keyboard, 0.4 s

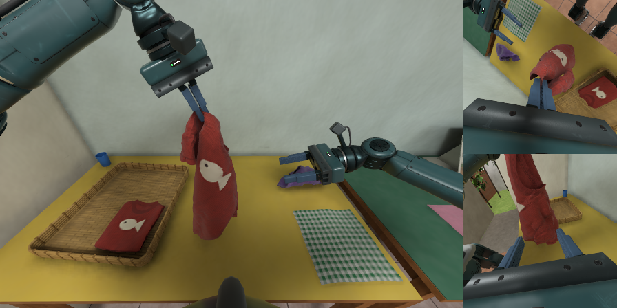R 151 283 330, -95 31 8, 9 0 100, 66. L -61 123 328, 35 93 15, -86 38 -35, 2. Base. Head 0 35. Camera 610, 0 57 82, 100 0 0

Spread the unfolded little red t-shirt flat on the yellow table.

L> i6 e10 j2 x2
